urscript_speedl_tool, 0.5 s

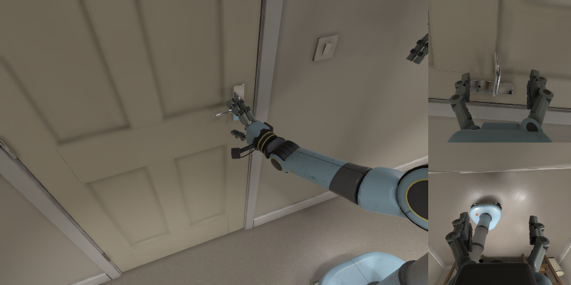R 735 387 808, 0 100 0, 94 0 33, 104. L 34 459 608, -58 1 81, -5 -100 -2, 104. Camera 1486, -3 68 73, 100 5 0

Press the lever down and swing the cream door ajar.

speedl(in_tool([0.000, 0.000, 0.000, 0.00, 0.00, 0.00]), a=5) # right
rq_move(0) # right
speedl(in_tool([0.001, -0.006, 0.065, 0.02, 0.00, -0.04]), a=5) # left
rq_move(98) # left
